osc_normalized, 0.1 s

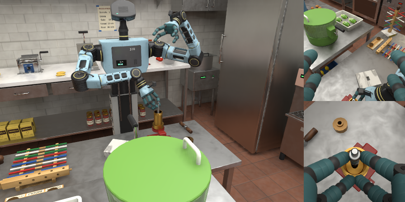R 435 83 220, 45 40 -80, 66 -75 0, 11, tips 18 -13 130, 19 14 131, -19 7 130, -19 -6 130. L 417 143 606, 60 -68 -42, -74 -67 3, 94, tips 19 54 131, 19 -55 131, -19 -55 131, -19 55 131. Base. Camera 1517 -309 733, -87 30 -38, 33 94 -1

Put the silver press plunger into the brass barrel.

[-0.001, -0.002, 0.001, 0.000, 0.000, 0.000, 0.55, 0.000, -0.048, 0.002, 0.000, 0.041, 0.002, 0.000, 0.072, 0.002, 0.000, -0.068, 0.002, 0.054, 0.045, -0.143, -0.025, 0.193, 0.170, -0.33, 0.000, -0.016, 0.005, 0.000, 0.025, 0.005, 0.000, 0.025, 0.005, 0.000, -0.025, 0.005, 0.000, 0.000, 0.000]
